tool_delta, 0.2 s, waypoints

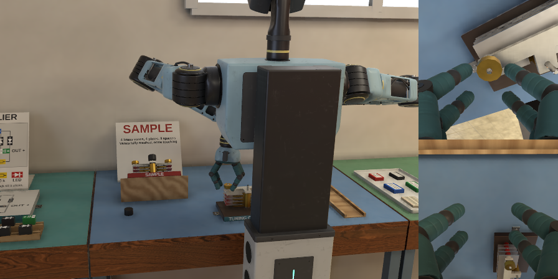R 366 508 1633, -9 100 -1, 20 0 -98, 50, tips 18 -33 131, 19 33 131, -19 33 131, -19 -33 131. L 69 568 1502, -2 100 -9, 97 0 -26, 34, tips 19 25 131, 19 -25 131, -19 -25 131, -19 25 131. Base. Camera 666, 0 26 96, 100 -2 0

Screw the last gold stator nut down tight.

R500500500500500500501i500500500m500500500r500500500 L503511500493500426501t500500500i500500500m500500500r500500500 B500500500
